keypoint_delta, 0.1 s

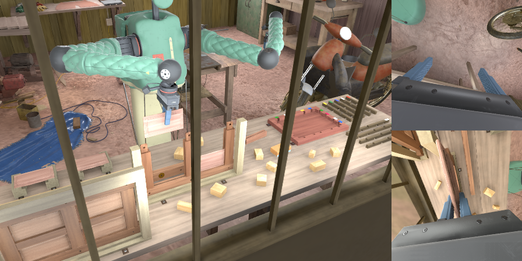R -122 679 1145, -11 99 -5, -44 0 90, 13. L 519 756 2231, 0 100 0, 86 0 51, 110. Base. Camera 1038, 0 54 84, 100 0 0

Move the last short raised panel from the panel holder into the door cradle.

R510508492495499512506499489 L500500500500499500500500500 B500500500
